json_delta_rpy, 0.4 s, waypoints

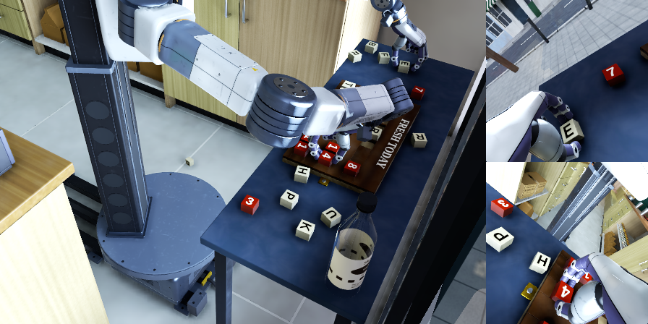R 465 -234 795, -1 0 -100, -89 46 0, 26, tips 15 26 124, 23 67 125, 6 66 125, -10 43 56, -22 42 51. L 753 200 781, 0 0 -100, -96 29 0, 39, tips 15 -20 124, 23 -74 126, 6 -74 125, -10 -40 65, -21 -39 59. Base. Camera 257 -1086 1588, 1 72 -69, 100 1 3

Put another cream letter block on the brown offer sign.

{"right": {"position": {"x": 0.2, "y": -0.9, "z": -1.0}, "rotation": {"roll": -0.1, "pitch": 0.1, "yaw": 0.0}, "grip": 0.32, "thumb": {"thumb_x": 0.0, "thumb_y": -3.6, "thumb_z": 0.1}, "index": {"index_x": 0.3, "index_y": 3.3, "index_z": 0.2}, "middle": {"middle_x": 0.1, "middle_y": 3.3, "middle_z": 0.2}, "ring": {"ring_x": -0.1, "ring_y": 0.3, "ring_z": -0.2}, "little": {"little_x": 0.4, "little_y": 0.0, "little_z": 0.0}}, "left": {"position": {"x": -0.4, "y": 0.2, "z": 0.2}, "grip": 0.25, "thumb": {"thumb_x": 0.1, "thumb_y": -7.4, "thumb_z": 0.0}, "index": {"index_x": 0.0, "index_y": 7.1, "index_z": 0.0}, "middle": {"middle_x": 0.0, "middle_y": 8.7, "middle_z": 0.0}, "ring": {"ring_x": 0.0, "ring_y": -0.2, "ring_z": -0.9}, "little": {"little_x": -0.6, "little_y": -0.3, "little_z": -0.2}}}
